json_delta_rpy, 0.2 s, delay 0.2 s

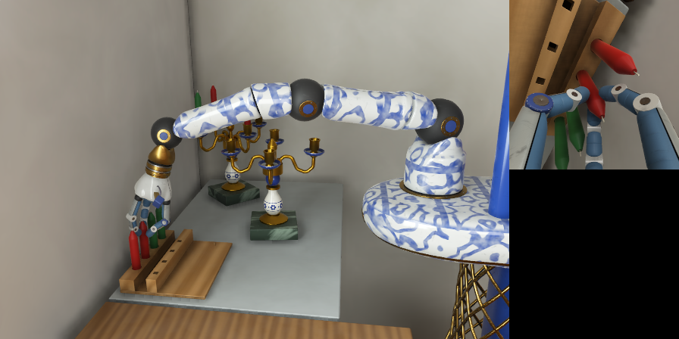R 755 209 912, 29 9 -95, 96 -2 29, 15, tips 0 -15 146, 14 7 146, -15 8 146. Base. Camera 258 1178 1395, 21 -93 -30, -98 -21 -3

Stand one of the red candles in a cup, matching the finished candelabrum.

{"arm": {"position": {"x": -3.5, "y": -1.8, "z": 22.4}, "grip": 0.01}}
